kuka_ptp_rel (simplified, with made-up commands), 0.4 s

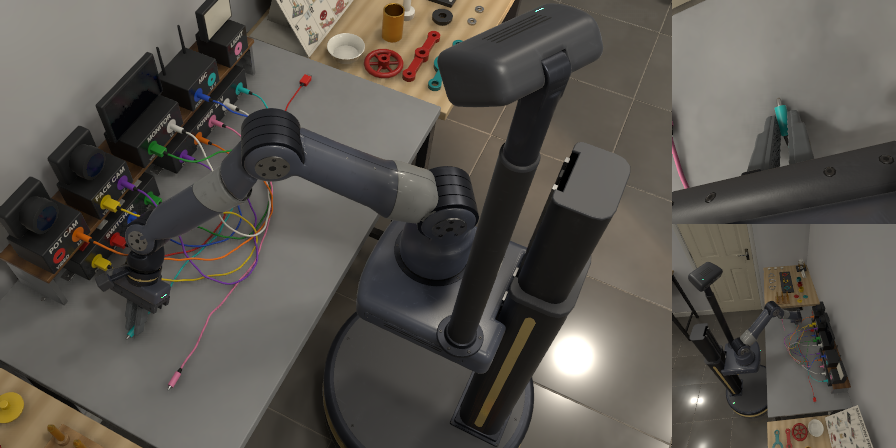R joints -32 62 65 39 41 -82, 534 411 16, 2 50 -87, 100 -4 -1, 11. Torso joints 488. Base. Camera -123 783 1320, 26 -50 -83, -88 -47 0

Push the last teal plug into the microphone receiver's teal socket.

PTP_REL {A1 0.34, A2 -10.27, A3 6.66, A4 -2.86, A5 1.39, A6 6.19}
GRIP(0.0)
